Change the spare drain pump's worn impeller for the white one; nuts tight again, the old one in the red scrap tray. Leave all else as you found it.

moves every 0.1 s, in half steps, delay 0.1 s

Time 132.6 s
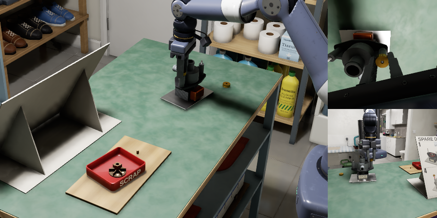C533 R523718636500600500462500408026e582630584

R502500501502502501510
hold
hold
hold
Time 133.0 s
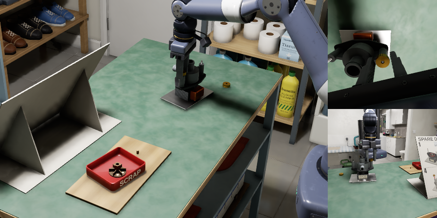C533 R523718636500600500461500408036e582630584

R501494498
R501476498
R503454499
R504434500500496500500
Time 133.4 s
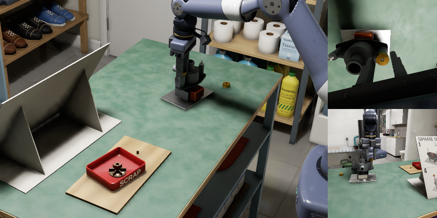C533 R522715636500600500461500408036e582630583

R511432500498488499506
R536460507500466500500
R562494517500442500500
R573516523500416500500
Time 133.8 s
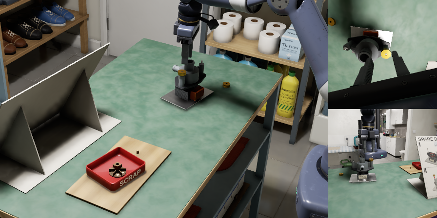C533 R528704638500600500478500402042e586625581

R573528527500396500500
R570534530500392500500
R564536534500392500500
R560540539501388498500
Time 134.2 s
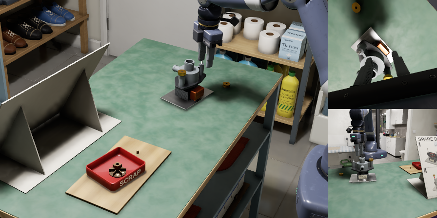C533 R543711644500600500553500415042e594622584

R557542542501390498500
R554544545500390500500
R548544548500390500500
R543548550500388500500
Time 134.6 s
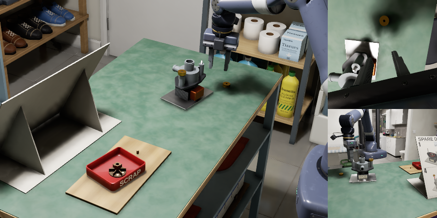C533 R555721654500600500598500482042e597625590

R539550551500390500500
R533552544501408498500
R525550537503426499500
R515536523502448501500
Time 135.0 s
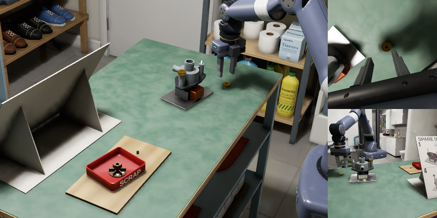C533 R563732665500600499584500554042e599633599

R507522509500468500500
R502508501500486500500
hold
R501498498
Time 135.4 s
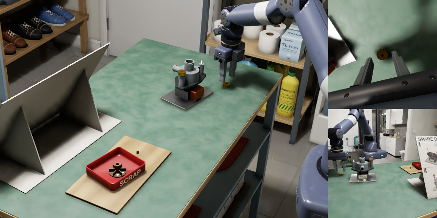C533 R564737667500600500571500571042e599637603

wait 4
R501498498
hold
hold
R501512496
R501526496
R501530498
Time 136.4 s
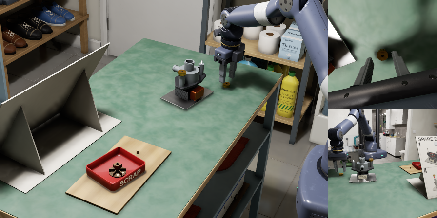C533 R564739667500600500571500571042e599637603

R501526498
R501520498
R501512498500500500460
R501504498
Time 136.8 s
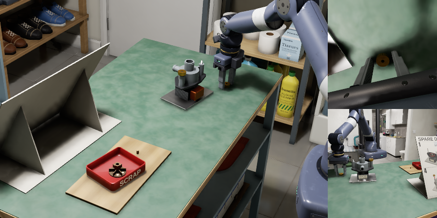C533 R564744667500600500571500571042e598640605

hold
hold
hold
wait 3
R499480497500486500500
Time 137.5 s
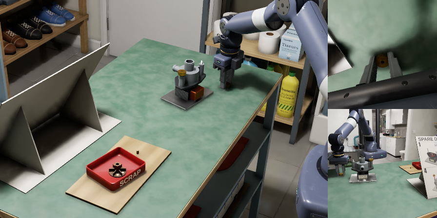C533 R564745667500600500571500571025e598640605

R493462495500468500500
R486452493500444500500
R478450490500422500500
R474450488500406500500
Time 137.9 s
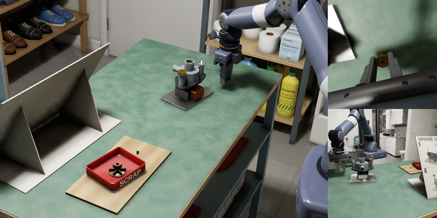C533 R562738666500600500552500585025e598637603

R477450487500400500500
R475452487500398500500
R473452488500396500500
R473452488500394500500
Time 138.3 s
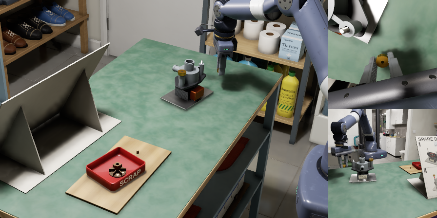C533 R556728664500600500481500598025e596633598

R473454488500398500500
R473452488500398500500
R473456486500398500500
R471454485500396500500
